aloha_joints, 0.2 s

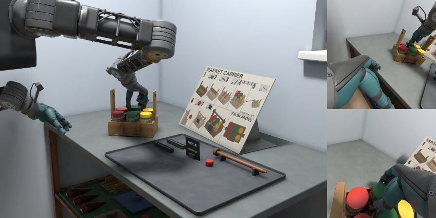R joints 76 43 -105 109 32 -60 99, 534 -112 100, 2 17 -99, 99 -13 0, 44, tips 15 16 125, 24 74 125, 6 76 126, -10 43 56. L joints -2 16 -90 122 -51 -98 140, 192 -81 84, 40 -56 -72, -71 -69 15, 96, tips 15 12 123, 21 -106 124, 4 -106 125, -13 -107 122. Torso joints 429. Base. Camera -543 -1120 474, 76 60 -25, 62 -78 0
[-0.039, 0.281, -1.564, 2.134, -0.890, -1.714, 2.449, 1.00, 0.015, 0.012, 0.123, 0.021, -0.106, 0.124, 0.004, -0.106, 0.125, -0.013, -0.107, 0.122, 1.331, 0.746, -1.830, 1.903, 0.552, -1.053, 1.725, 0.46, 0.015, 0.016, 0.125, 0.024, 0.074, 0.125, 0.006, 0.076, 0.126, -0.010, 0.043, 0.056, 0.429, 0.000, 0.000, 0.000]

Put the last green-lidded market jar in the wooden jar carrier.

[-0.039, 0.281, -1.564, 2.134, -0.889, -1.713, 2.449, 1.00, 0.015, 0.012, 0.123, 0.021, -0.106, 0.124, 0.004, -0.106, 0.125, -0.013, -0.107, 0.122, 1.321, 0.739, -1.831, 1.891, 0.542, -1.048, 1.729, 0.30, 0.016, 0.038, 0.121, 0.023, 0.064, 0.124, 0.005, 0.064, 0.123, -0.010, 0.042, 0.056, 0.429, 0.000, 0.000, 0.000]
